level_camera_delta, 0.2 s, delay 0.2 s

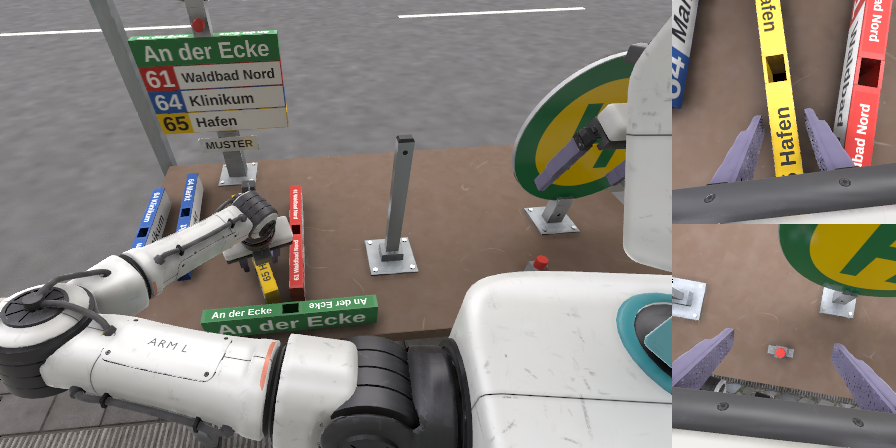R 425 398 517, -7 94 35, 99 3 12, 128. L -184 626 529, -17 91 39, 92 0 39, 53. Base. Camera 664, -1 69 72, 100 2 0

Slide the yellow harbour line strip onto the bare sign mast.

R500500500 L501516501500500500499 B500500500
